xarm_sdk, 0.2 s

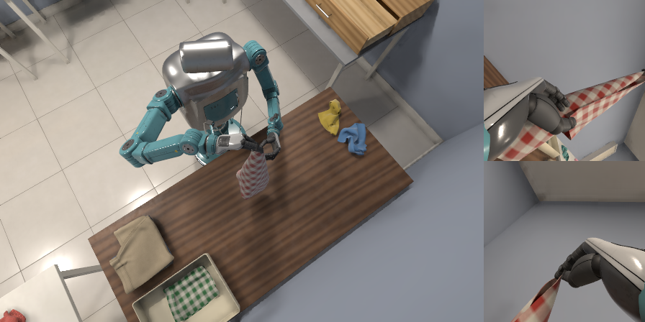R 542 -78 672, 56 66 -50, 38 33 87, 0, tips 10 49 121, 20 39 121, 4 52 128. L 479 15 334, 4 -91 40, -100 -5 0, 24, tips 15 -29 124, 21 -67 125, 4 -69 125. Base. Camera 755 -288 1487, -24 16 -96, 55 83 0
right.set_servo_cartesian([542.0, -78.2, 671.6, 119.8, -3.7, 137.7])
right.set_gripper_position(0)
right.move_thumb(9.7, 48.6, 120.8)
right.move_index(20.0, 39.2, 121.1)
right.move_middle(4.4, 52.3, 128.0)
left.set_servo_cartesian([479.3, 15.3, 333.8, -0.5, -66.1, 93.3])
left.set_gripper_position(215)
left.move_thumb(15.2, -28.7, 123.7)
left.move_index(20.9, -67.4, 125.0)
left.move_middle(4.1, -68.6, 124.9)
base.move(0.0, 0.0, 0.0)

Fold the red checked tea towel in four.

right.set_servo_cartesian([541.9, -78.7, 671.8, 119.8, -3.7, 137.7])
right.move_thumb(18.7, 70.5, 109.3)
right.move_index(18.4, 27.3, 113.7)
right.move_middle(5.0, 35.8, 119.2)
left.set_servo_cartesian([477.8, 1.7, 339.7, -1.1, -66.5, 95.3])
left.set_gripper_position(229)
left.move_thumb(15.1, -25.6, 123.9)
left.move_index(20.9, -68.1, 125.8)
left.move_middle(4.1, -68.7, 125.9)
base.move(0.0, -0.2, 0.0)
